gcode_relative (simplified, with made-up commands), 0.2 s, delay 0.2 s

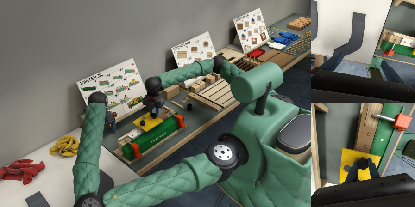R 670 50 149, 0 0 -100, -90 -44 0, 28. L 599 450 273, 0 0 -100, 0 -100 0, 110. Base. Camera -410 1044 1264, 60 -56 -58, -70 -72 -3

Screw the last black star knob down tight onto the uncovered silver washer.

T1 G91 G1 X0.0 Y0.0 Z0.0 A0.0 B0.0 C0.0 S42.2
